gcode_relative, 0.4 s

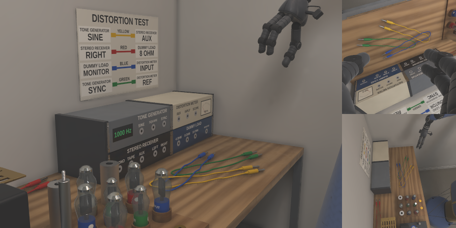R 578 -480 375, 21 34 -92, 4 94 35, 96, tips 0 -65 177, 15 54 178, -15 54 178. Base. Camera -5 528 403, 71 -68 -19, -69 -72 0

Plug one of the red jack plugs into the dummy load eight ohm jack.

G91 G1 X2.2 Y-20.0 Z-29.2 A10.8 B-4.2 C-2.9 S78.7
M100 (thumb) 0.0 6.5 0.0
M100 (index) 0.0 -1.1 0.0
M100 (middle) 0.0 -1.1 0.0
